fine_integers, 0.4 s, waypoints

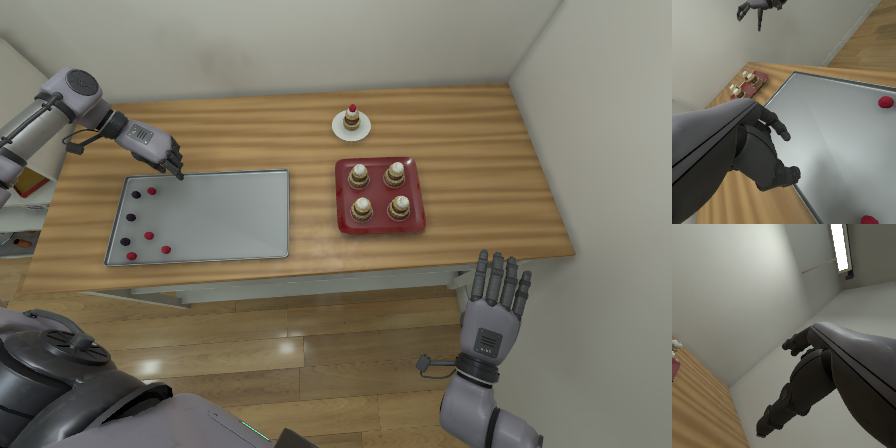R 416 -173 1003, 90 -2 -43, 42 30 86, 96, tips 15 -12 123, 26 105 124, 5 106 125, -16 106 122, -40 102 103. L 356 581 904, 1 0 -100, -20 98 0, 24, tips 15 -19 124, 23 -74 126, 5 -44 75, -11 -40 66, -27 -37 60. Base. Camera 209 26 1524, 32 17 -93, 46 -89 0
41582,-17262,100282,12619,16900,7625,9600,1503,-1206,12306,2592,10546,12443,500,10637,12531,-1610,10622,12173,-3973,10204,10317,35558,58079,90356,-3165,31195,-45,2431,1523,-1929,12433,2287,-7354,12561,500,-4367,7469,-1130,-4007,6643,-2702,-3749,5953,0,0,0

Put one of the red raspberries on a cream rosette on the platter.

41599,-17305,100299,12642,16889,7597,9600,1499,-1201,12307,2592,10539,12445,500,10631,12533,-1610,10615,12175,-3972,10200,10320,30835,65853,87983,-2846,31317,61,2440,1517,-1949,12430,2276,-7398,12570,500,-4319,7459,-1130,-4045,6622,-2703,-3749,5988,-2,15,2
